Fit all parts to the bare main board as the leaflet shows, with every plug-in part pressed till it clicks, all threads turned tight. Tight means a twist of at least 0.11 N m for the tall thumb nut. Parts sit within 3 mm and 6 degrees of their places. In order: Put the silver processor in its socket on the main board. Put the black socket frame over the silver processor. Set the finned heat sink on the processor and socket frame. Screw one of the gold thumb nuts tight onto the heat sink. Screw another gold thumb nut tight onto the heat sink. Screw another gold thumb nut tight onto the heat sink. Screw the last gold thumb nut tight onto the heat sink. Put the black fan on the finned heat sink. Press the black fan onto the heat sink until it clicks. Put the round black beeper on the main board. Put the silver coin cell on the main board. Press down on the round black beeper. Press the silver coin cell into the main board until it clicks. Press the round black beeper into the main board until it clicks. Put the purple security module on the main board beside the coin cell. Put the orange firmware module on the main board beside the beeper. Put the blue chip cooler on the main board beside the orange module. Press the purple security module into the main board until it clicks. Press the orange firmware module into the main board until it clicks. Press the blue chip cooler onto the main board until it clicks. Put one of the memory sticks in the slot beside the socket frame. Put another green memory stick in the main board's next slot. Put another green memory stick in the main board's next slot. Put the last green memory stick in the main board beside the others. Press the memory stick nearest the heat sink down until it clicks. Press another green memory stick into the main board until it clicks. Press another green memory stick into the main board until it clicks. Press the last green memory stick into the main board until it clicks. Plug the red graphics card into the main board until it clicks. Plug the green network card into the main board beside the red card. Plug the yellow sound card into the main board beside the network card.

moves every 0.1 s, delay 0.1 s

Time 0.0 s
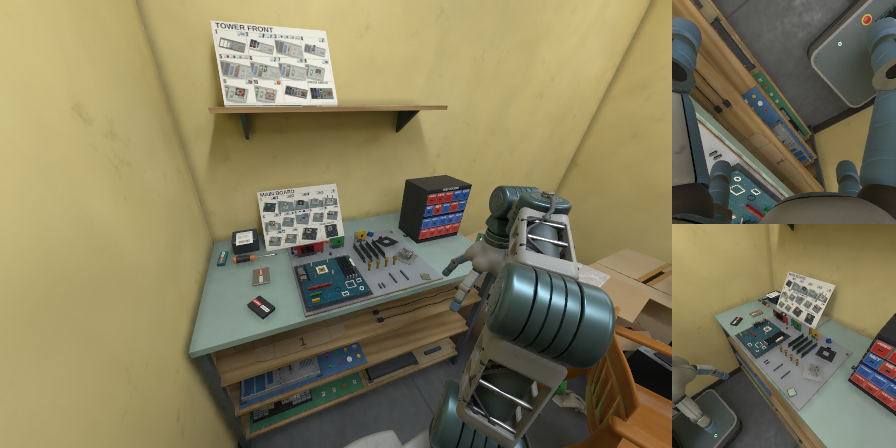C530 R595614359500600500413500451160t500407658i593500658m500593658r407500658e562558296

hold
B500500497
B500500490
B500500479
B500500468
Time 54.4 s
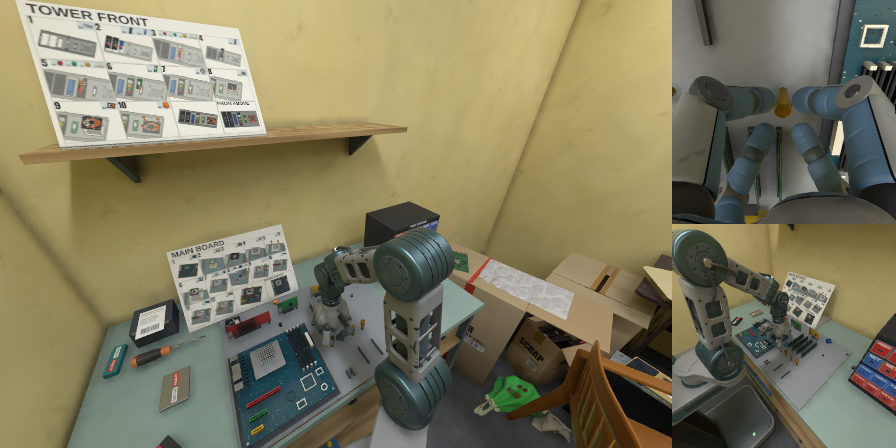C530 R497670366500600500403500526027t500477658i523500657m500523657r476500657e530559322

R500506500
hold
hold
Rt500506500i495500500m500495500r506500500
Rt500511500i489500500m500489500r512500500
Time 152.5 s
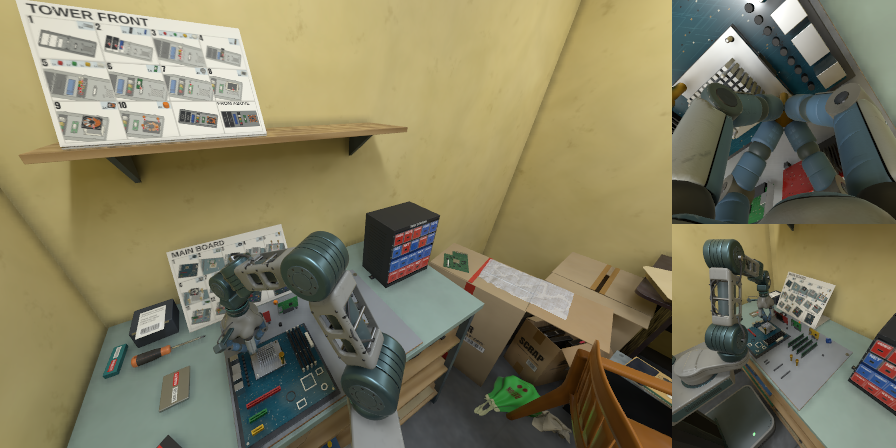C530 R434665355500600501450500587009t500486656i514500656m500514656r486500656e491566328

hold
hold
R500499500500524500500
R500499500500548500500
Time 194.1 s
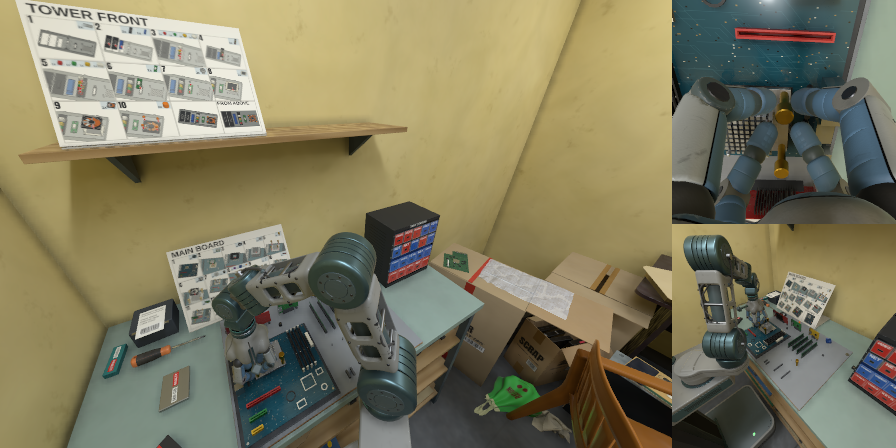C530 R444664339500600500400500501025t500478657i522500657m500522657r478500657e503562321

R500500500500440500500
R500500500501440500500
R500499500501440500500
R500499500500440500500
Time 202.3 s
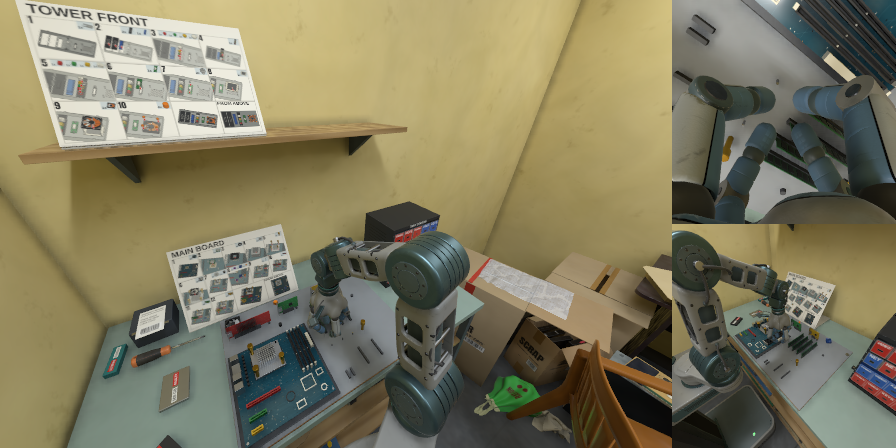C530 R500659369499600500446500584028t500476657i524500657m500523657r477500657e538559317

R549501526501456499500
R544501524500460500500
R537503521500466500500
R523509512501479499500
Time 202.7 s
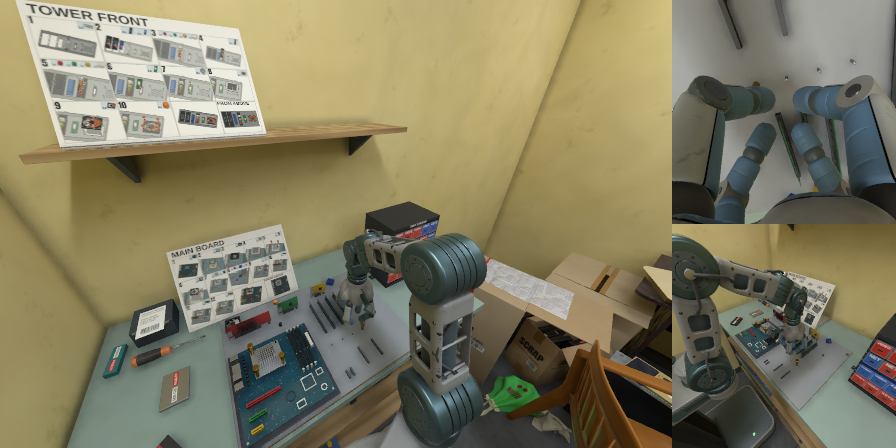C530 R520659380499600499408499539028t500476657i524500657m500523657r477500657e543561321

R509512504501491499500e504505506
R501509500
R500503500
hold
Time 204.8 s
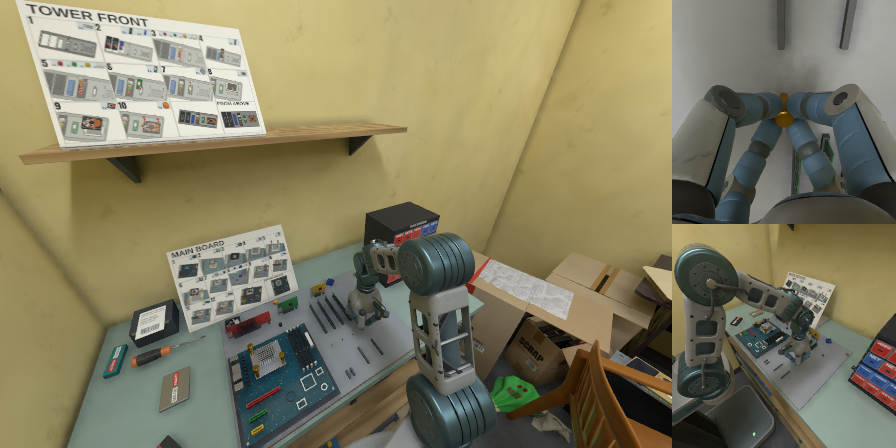C530 R524672382500600500404500526012t500485658i515500657m500516658r485500658e543564327

Rt500525483i464500472m500463471r537500471
Rt500519488i471500480m500470479r530500479
R500497500t500517489i474500482m500473481r528500481
R500493500m500472481
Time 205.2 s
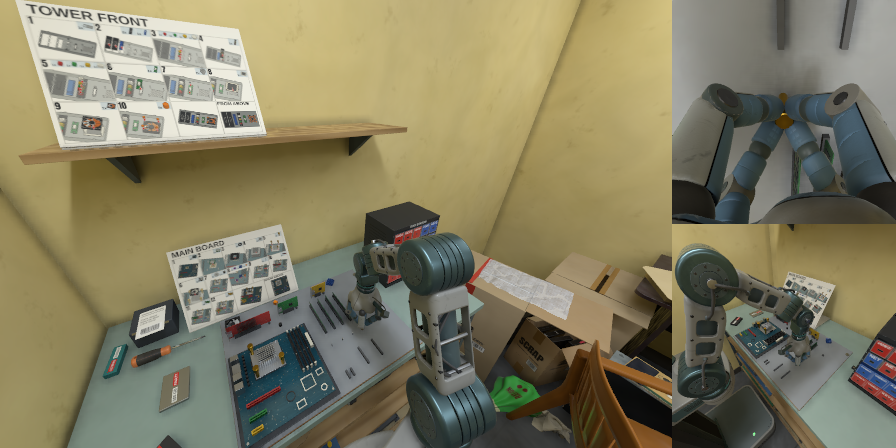C530 R524672382500600500404500526010t500486656i514500657m500515657r486500657e543564327

R500486500
R500480500
R492481498500497500500
R477488494500493500500
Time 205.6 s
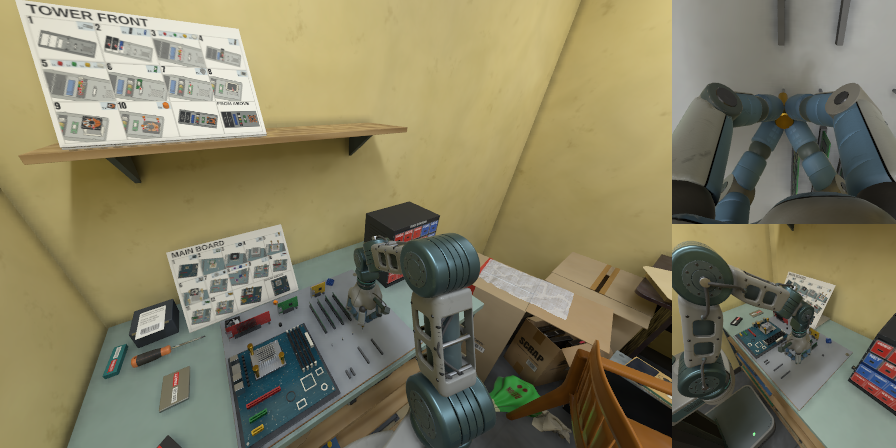C530 R524666382500600500403500526010t500486656i515500656m500515657r486500657e543562323

R461493491500489500500t500520488i470500479m500469477r531500477
R452495489500486500500t500522486i467500475m500465473r535500473
R448495488500484500500t500518490i473500482m500471480r529500480
R447496488500483500500t500517490i474500482m500472481r528500481
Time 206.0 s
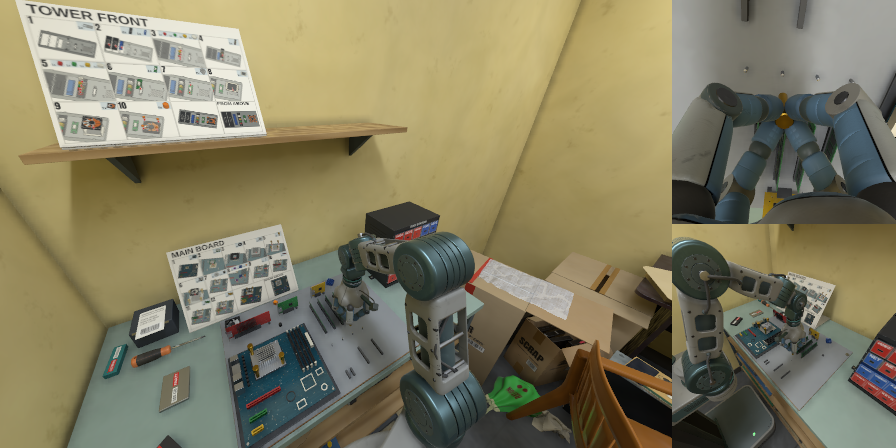C530 R507663378500600501400500509010t500486656i514500656m500515656r486500657e536561323

R447496488499484500500
R447495487499484500500
R447495487500484500500
R447495487500483501500
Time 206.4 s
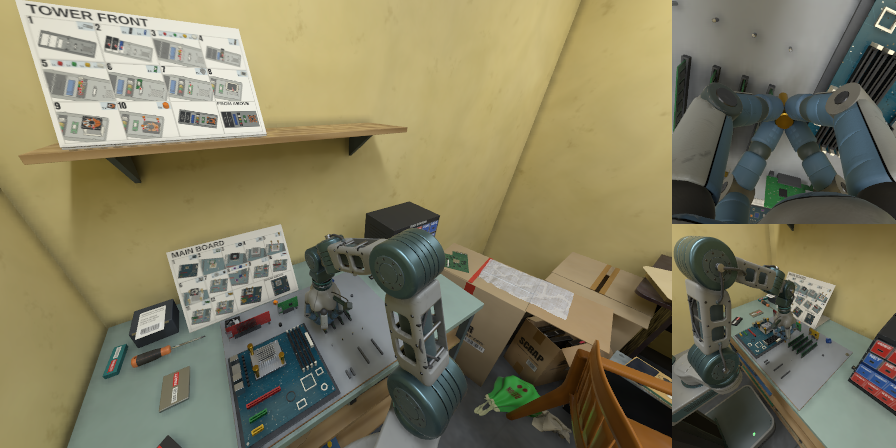C530 R485661373500600500401500485010t500486656i515500656m500515657r486500657e526562325

R448495487500483501500
R448495488500484500500
R450495489500485500500e471508506
R455497490500487500500
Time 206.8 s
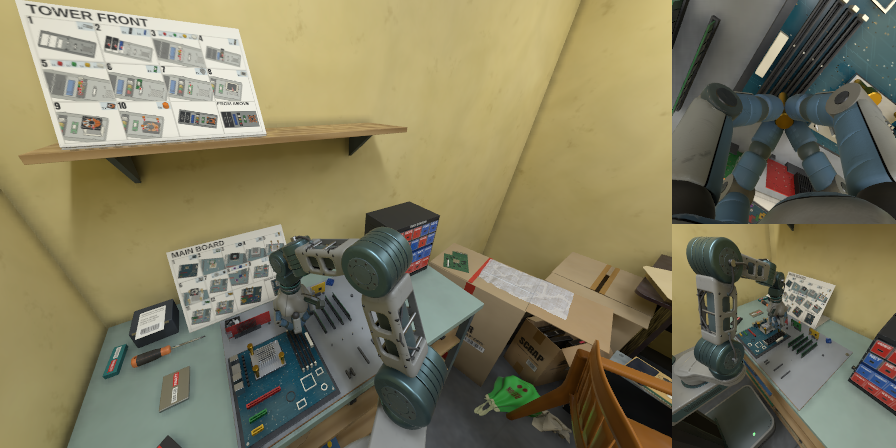C530 R465659368500600500407500464010t500486656i515500656m500515657r486500657e516563327

R468501492500490501500
R483508496500494501500t500517491
R495510499
R500506500
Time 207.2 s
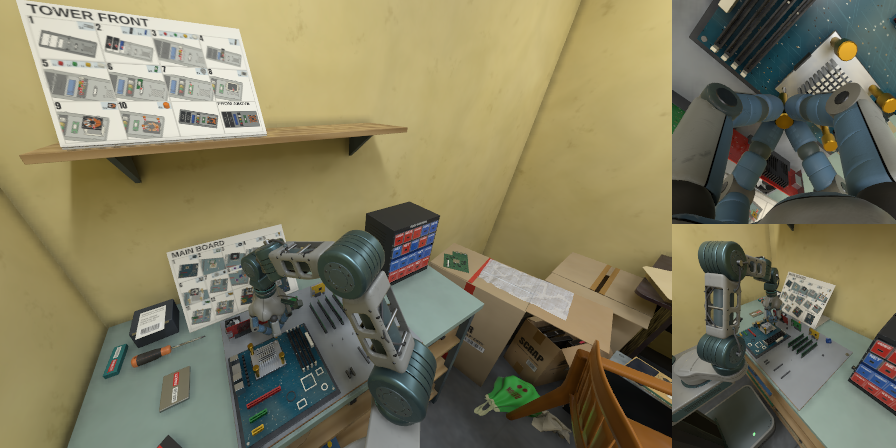C530 R451660365500600500413500450010t500486656i515500656m500515657r486500657e507566329

hold
hold
hold
R500503500500500502500
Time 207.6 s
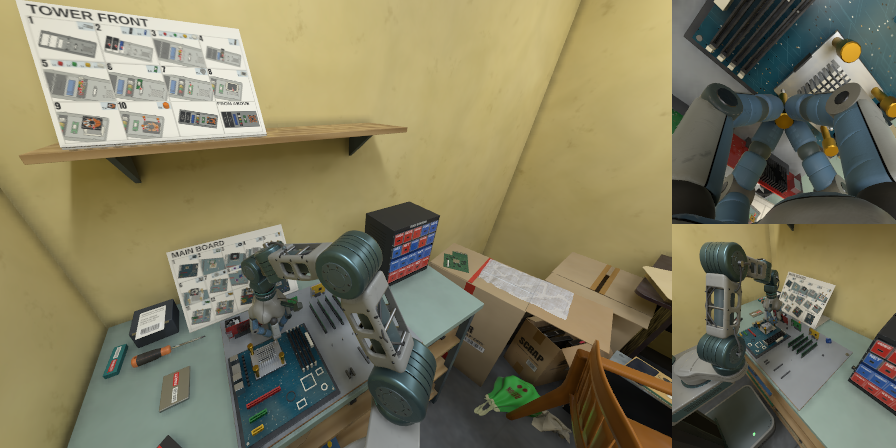C530 R451661365500600500413500450010t500486656i515500656m500515657r486500657e506566329

R499506500500500503500
R499507501
R500507501
R500507500
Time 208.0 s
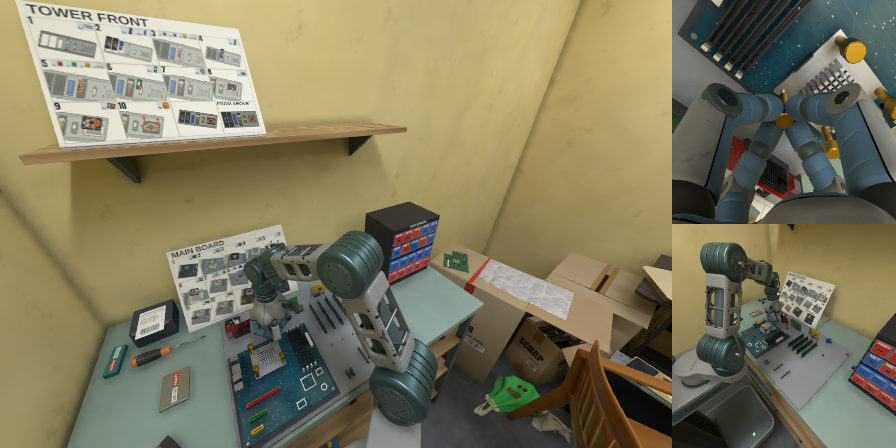C530 R450664365497600500413498450010t500486656i515500656m500515657r486500657e507567330

R500506500
hold
R500501500
Ri474499483r528499481
Rt500518489i472499481m499470478r530499479
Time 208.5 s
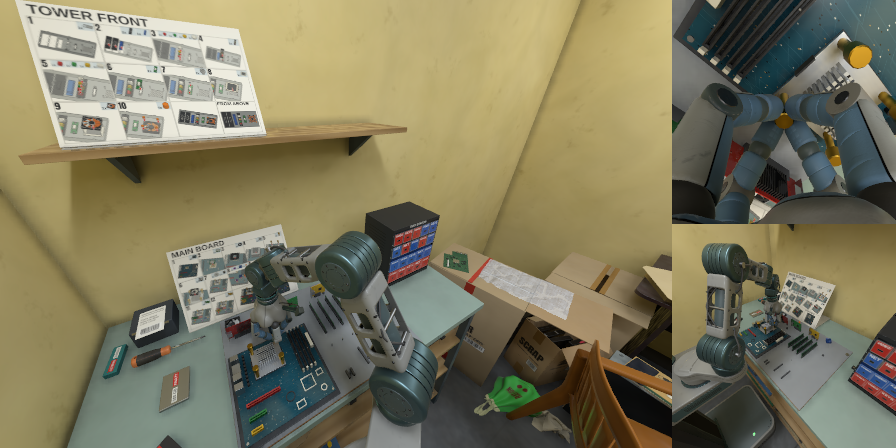C530 R450666365497600500413497450010t500486656i515500656m500515656r486500657e506567330

R500501500500504500500t500522486i467499475m499465472r535499473
R500501500499522500500t500524484i464499472m499462469r538499469
R500500500499542499500i464499472m499462469r538499469
R499500500499552499500i464499472m499462469r538499469
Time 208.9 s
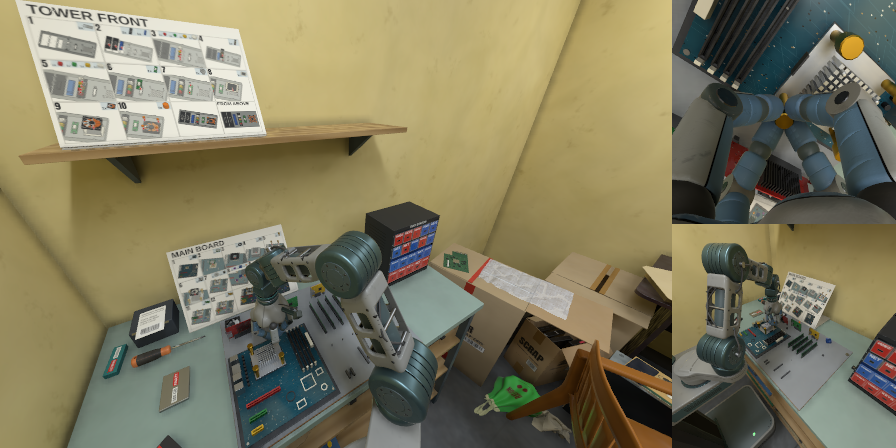C530 R450666365497600500405497470009t500486656i514500656m500514656r486500657e506567330

R499500500499554499500i464499472m499462469r538499469
R500500500499555500500
R500500500499555500500e499502501
R500500500499554500500
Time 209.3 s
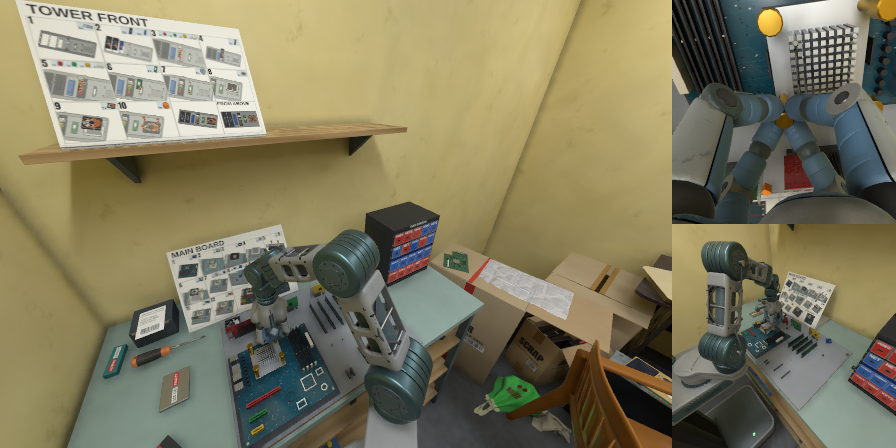C530 R451666365498600500412498547009t500486656i514500656m500514656r486500657e505566330

R500500500499554500500
R499500500499555500500
R499500500499555500500
R500500500499554500500
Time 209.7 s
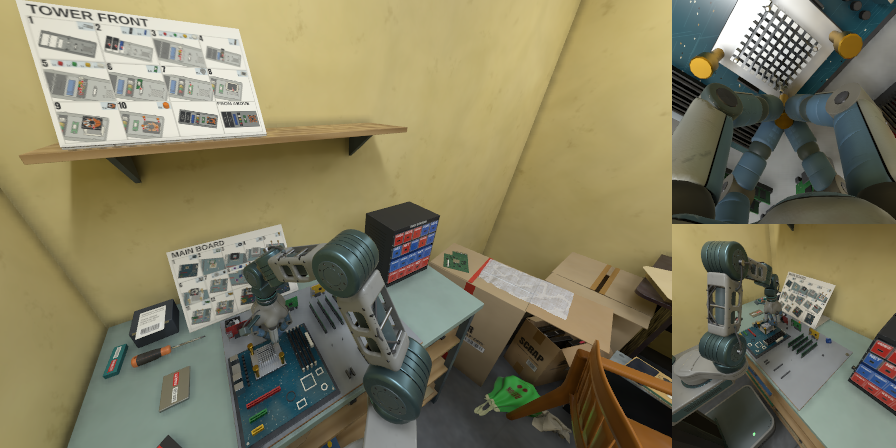C530 R450666365499600501482499598009t500486656i514500656m500514656r486500657e504566330

R500500500499554500500
R500500500499554500500
R500500500499554500500e500502501
R500500500499555500500
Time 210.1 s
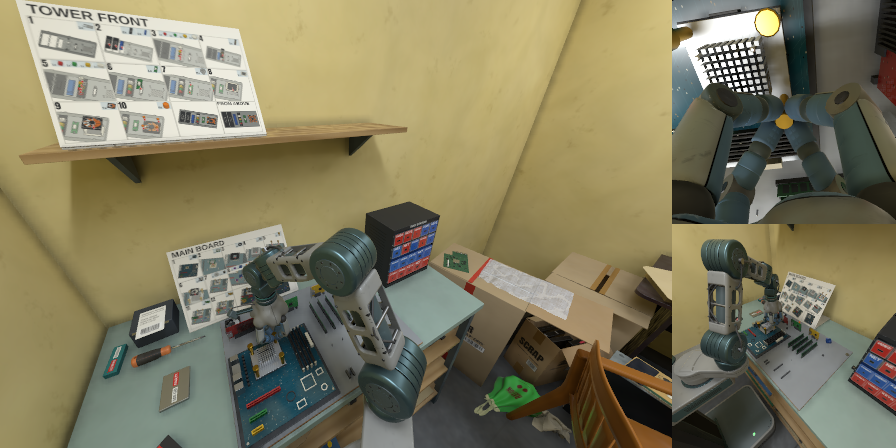C530 R451666365499600500557500582009t500486656i514500656m500514656r486500657e504565330

R500500500499555500500
R500500500500554500500
R500500500500554500500
R500500500500554500500t500523485i464499472m499462469r538499469
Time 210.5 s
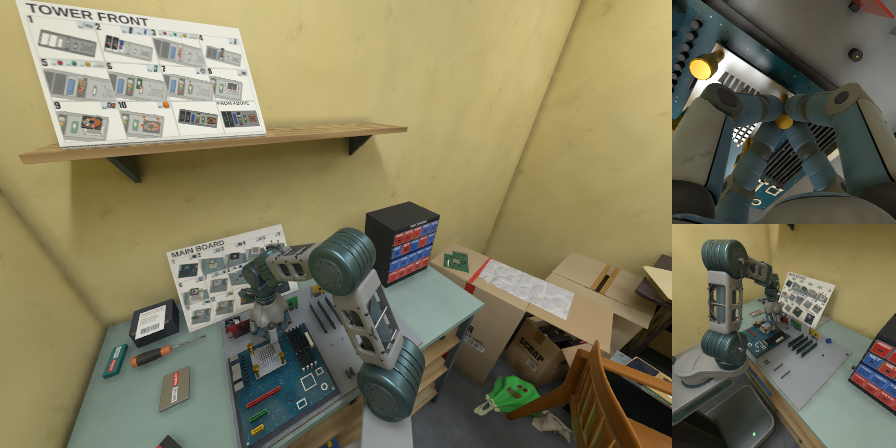C530 R450665365500600500599500516009t500486656i514500656m500514656r486500657e503565330

R500500500500551500500i464499472m499462469r538499469
R500500500500532500500i464499472m499462469r538499469
R500500500500512500500i464499472m499462469r538499469
Rt500521487i466499475m499464472r535499472
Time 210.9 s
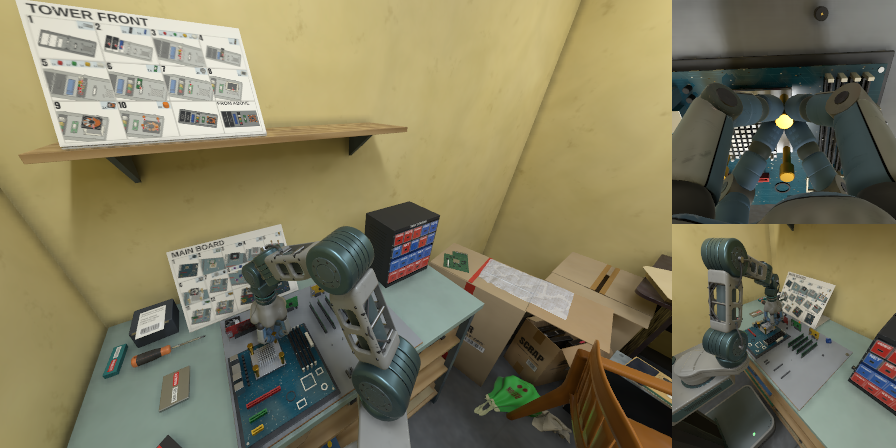C530 R450665365500600500595500468009t500486656i514500656m500514656r486500657e502564330

Rt500516491i473498482m499471479r529498479
Rt500515492i474498483m499471480r528498481
Ri474498483m499471480r528498481
Ri474498483m499471480r528498480
R500501500t500516491i474498483m499471480r528498480
Ri474498483m499471480r528498480
Rt500517490i472498481m499469478r530498478
Rt500520488i469498478m499466474r534498475
Rt500522486i465498474m499463470r537498471
R500501500500501500500t500512494i481499489m499479488r520499488
Rt500499500i501500500m500501500r499500500
Rt500498500i502500500m500502500r498500500
Rt500496500i504500500m500504500r496500500
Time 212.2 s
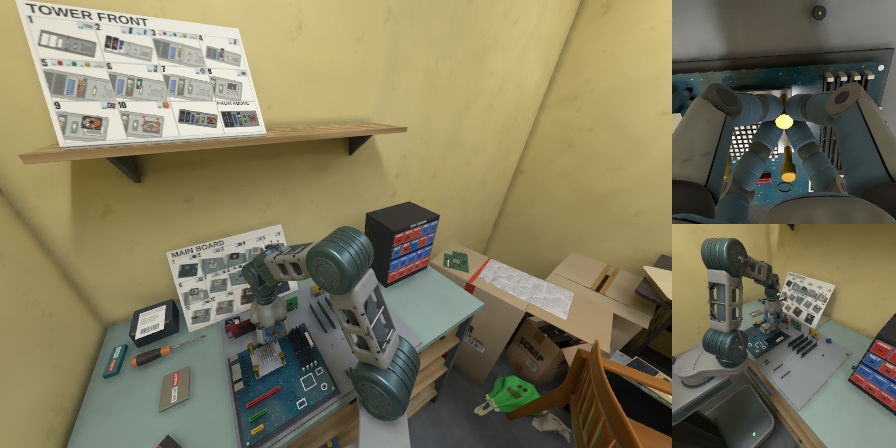C530 R450665365500600500595500467012t500484657i516500656m500516657r485500657e502564330

hold
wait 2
Rr496500501
R500499500
R500498500r495500502
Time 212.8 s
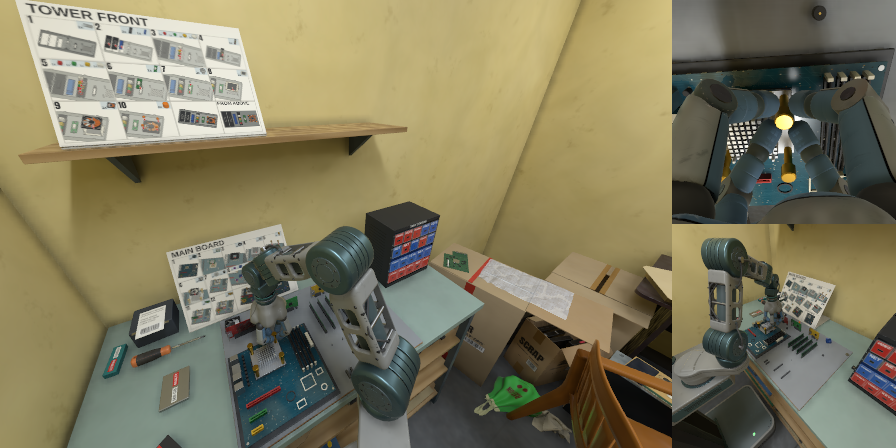C530 R450666365500600500594500467019t500481656i519500656m500519656r483500655e502564330

R500497500500486500500
R500497500500463500500
R500498499500446500500e504503501
R500499499500440500500
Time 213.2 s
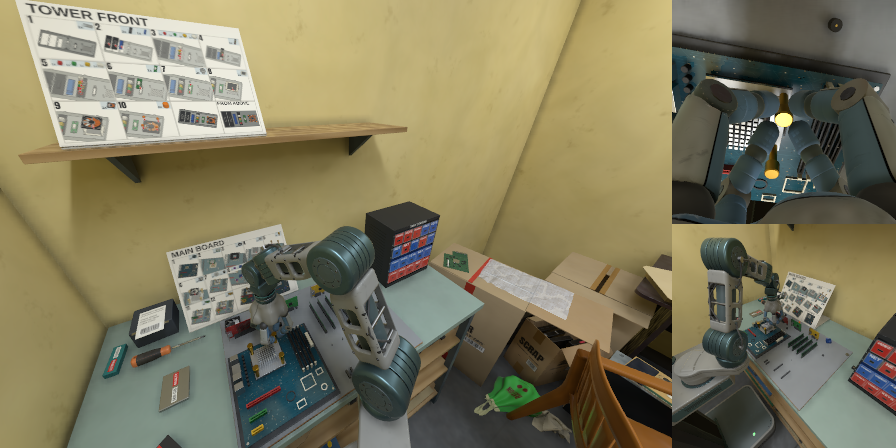C530 R451665365500600500599500513019t500481656i519500656m500519656r480500657e503565330

R501500500500439500500
R500500501500439500500t500498501i501500501m500501501
R500499500500439500500i502500501m500502501
R500499500500440500500
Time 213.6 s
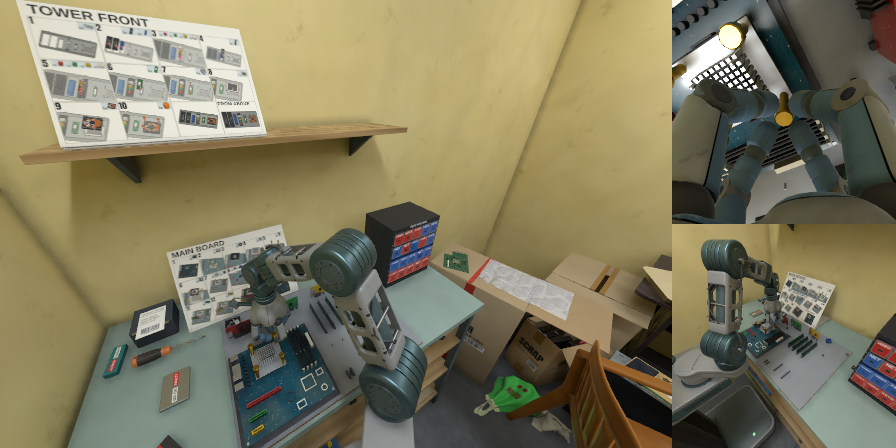C530 R451665365500600500552500585021t500480657i520500657m500520657r479500657e504565330

R500499500500440500500t500499500
R500500500500439500500t500499500m500501500
R500500500499439500500e503504501
R500500500500439500500i501500500
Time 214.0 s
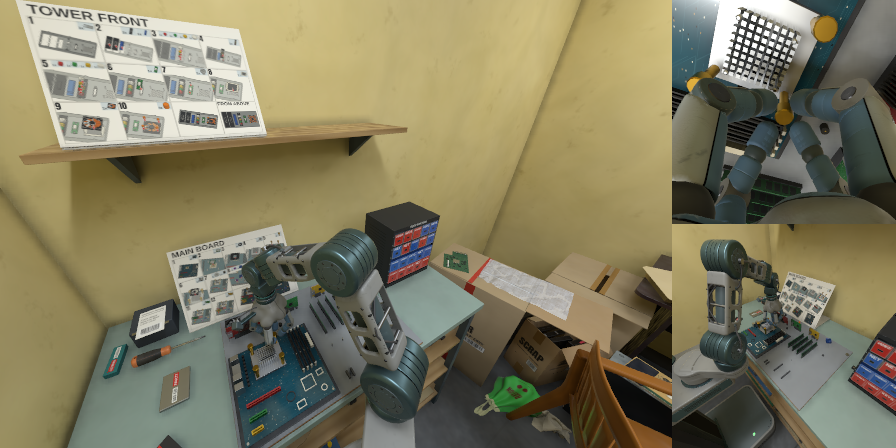C530 R451664365500600500467500594023t500479657i521500657m500521657r479500657e504566330

R500500500500439500500
R500500500500440500500
R500500500500440499500
R500500500500439500500
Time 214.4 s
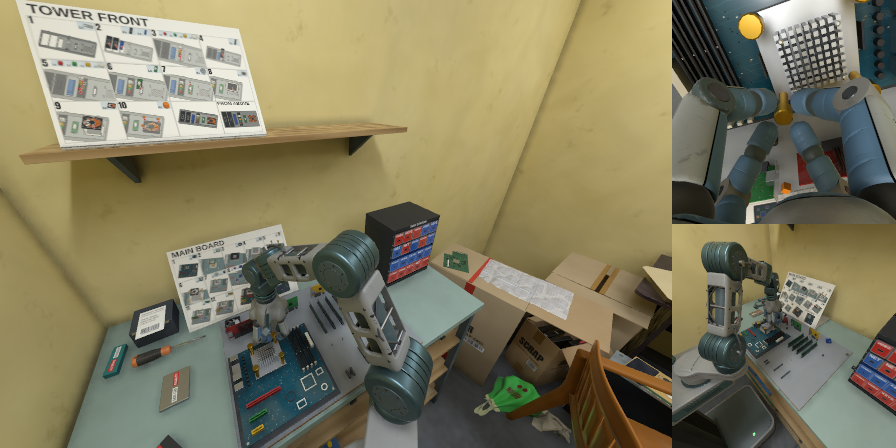C530 R451664365500600500406500534024t500479657i521500657m500521657r479500657e505566330

R500500500500439500500
R500500500500439500500
R500500500500439500500
R500500500500440500500e503504500
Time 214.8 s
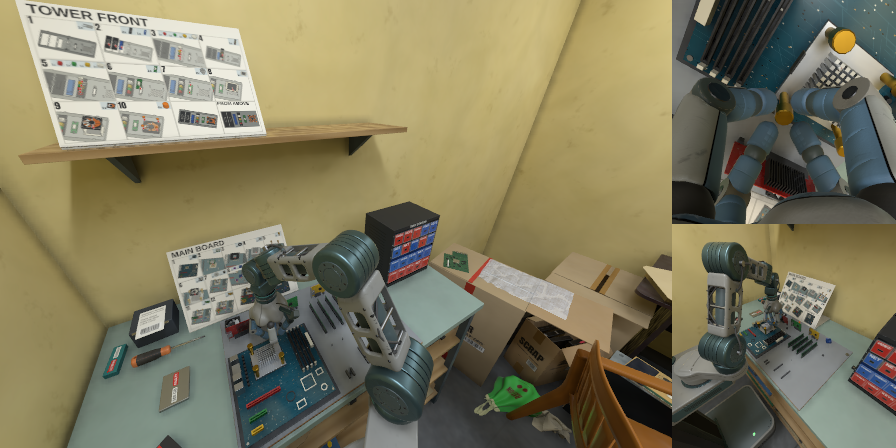C530 R451664365500600500415499448024t500479657i521500657m500521657r479500657e505566330

R500500500500440500500
R500500500500439500500
R499500500500439500500
R500500500501439500500
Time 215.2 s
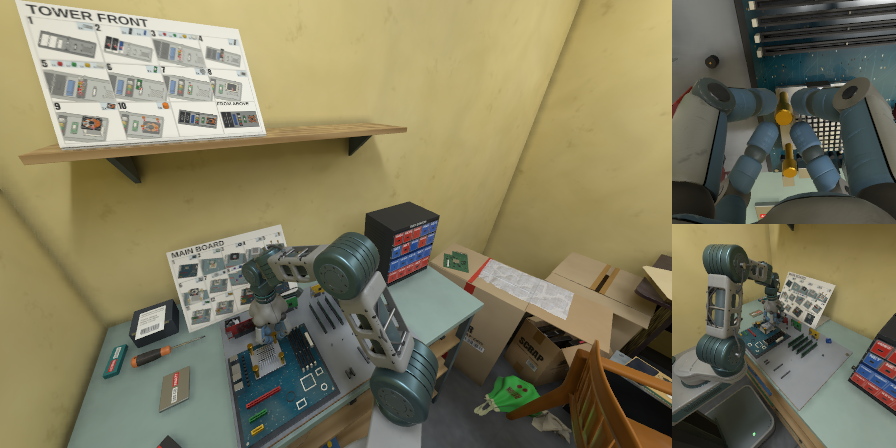C530 R450664365500600499487499401024t500479657i521500657m500521657r479500657e505568330

R501501500500439500500
R501503500500440500500
R500504500500453500500
R500502500500476500500
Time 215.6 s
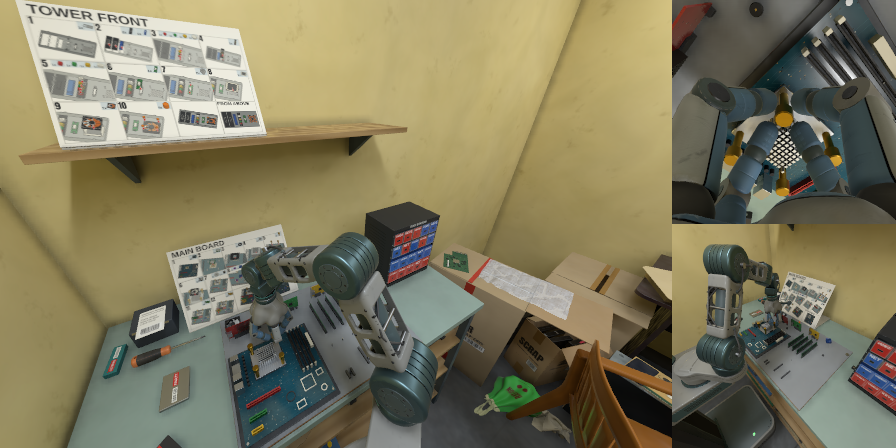C530 R451665365500600500558500419024t500479657i521500657m500521657r479500657e505568330

R500500500
hold
hold
Rt500505500i490500500m500495500r505500500
hold
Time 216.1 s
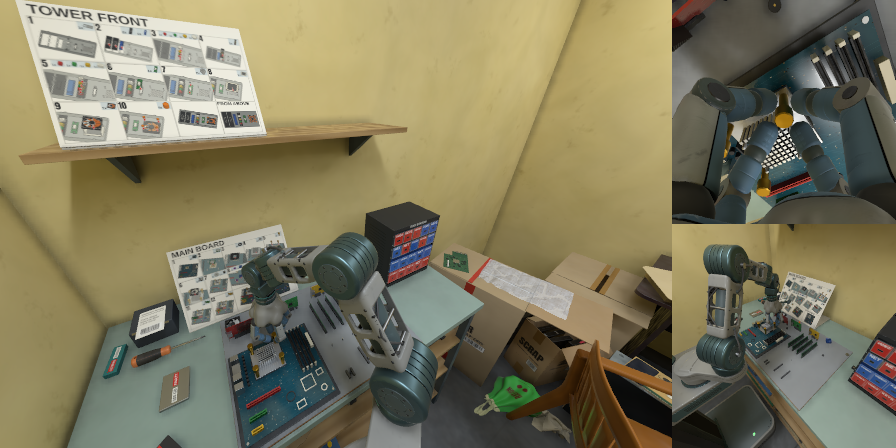C530 R450665365500600500568499427023t500479657i521500657m500521657r479500657e505568331

Rt500505500i495500500
Rt500505500i501500500m500495500r505500500
Rt500501500i501500499m500495500r500500499
Rt500505498i491500496m500493497r507500497
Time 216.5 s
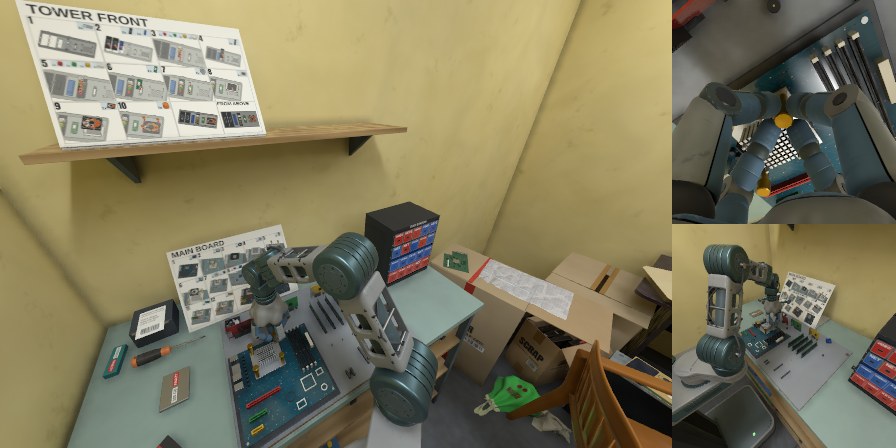C530 R451665365500600500568500426014t500484658i516500658m500517658r483500658e505568331

Rt500514492i475500486m500478487r522500487
Rt500521487i468500480m500470479r531500480
R500500500500513500500
R500500500500536500500i469500480m500471479r530500480
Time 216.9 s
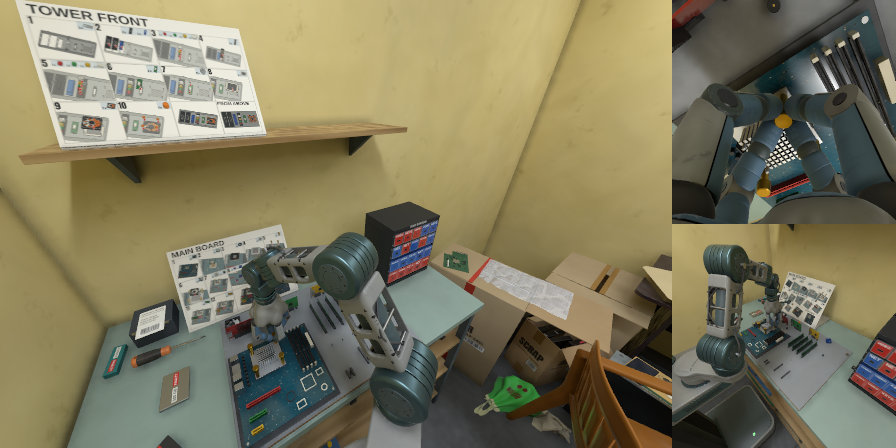C530 R451666365500600500563499422010t500485657i514500657m500514657r485500657e505568331

R500499500500553500500t500521487i467500478m500469477r532500478e502502500
R500499500501559500500t500524485i464500474m500465474r535500474
R500499500501546500500t500526482i461500469m500462469r538500470
R499499500500523500500r539500469
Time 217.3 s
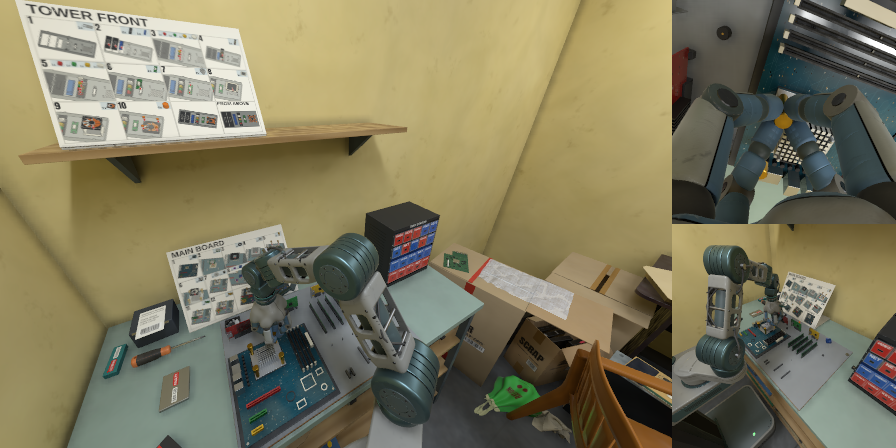C530 R451666365500600500493500400010t500486657i514500657m500514657r485500657e505568330

hold
Rr538500470
hold
R500499500500512500500
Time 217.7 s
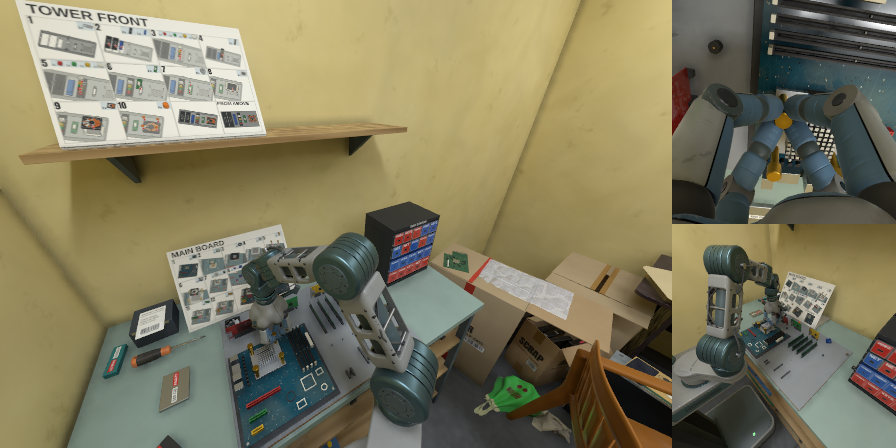C530 R451666365500600500488500401009t500486656i514500657m500514657r485500657e505568331

R500499500500534500500
R500499500501550500500
R500499500501555500500
R500499500500556500500
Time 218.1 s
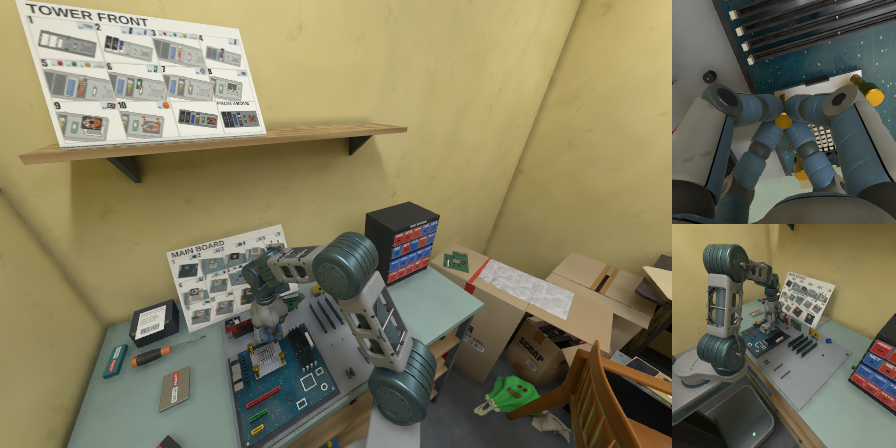C530 R451666365500600500440500420009t500486656i514500657m500514657r485500657e505568330

R500499500500556500500
R500499500500556500500
R500499500500556500500e501501500
R500499500500556500500
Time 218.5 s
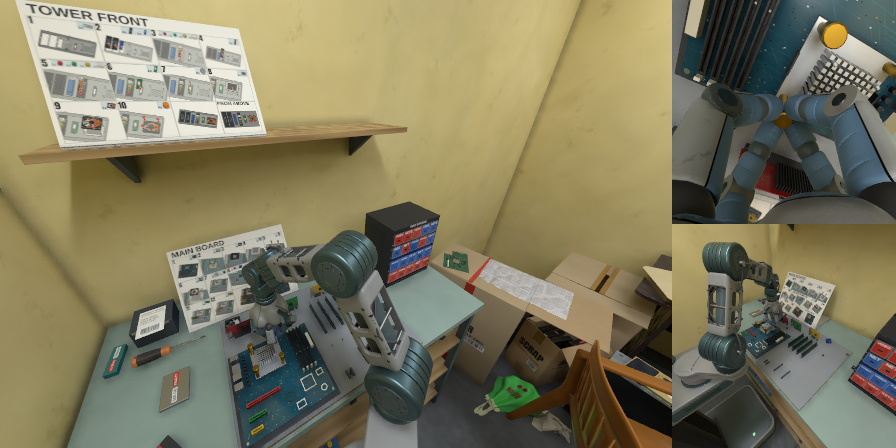C530 R451666365500600500400500500009t500486656i514500657m500514657r485500657e505567330

R500499500500556500500
R500499500500556500500
R500499500500556500500
R500499500500556500500
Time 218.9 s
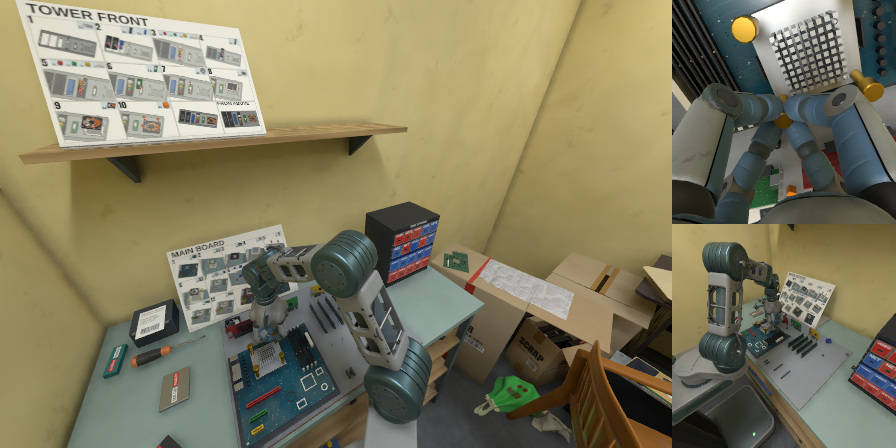C530 R450666365500600500425500566009t500486656i514500657m500514657r485500657e504566330

R500499500500556500500
R501499500500556500500e501501500
R501499500500556500500
R501499500500556500500m499462469
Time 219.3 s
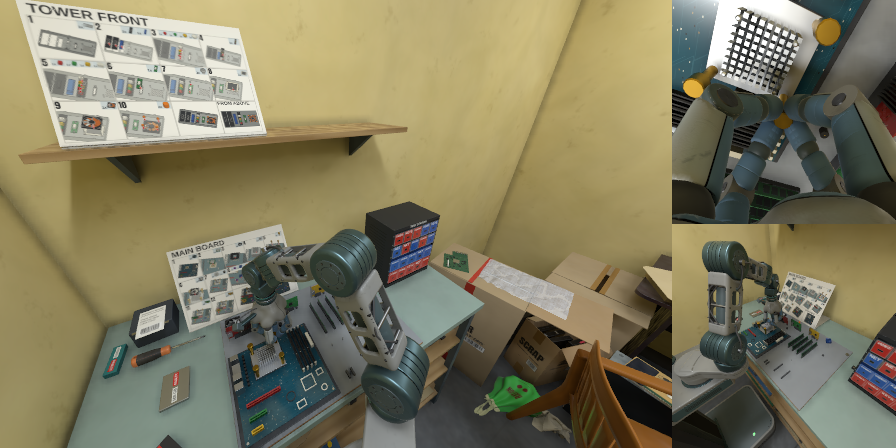C530 R451665365500600500497500600009t500486656i514500657m500514657r485500657e504566330

R500499500500556500500
R500499500500556500500m499462469
R500499500500556500500m499462469
R500499499500556500500m499462468
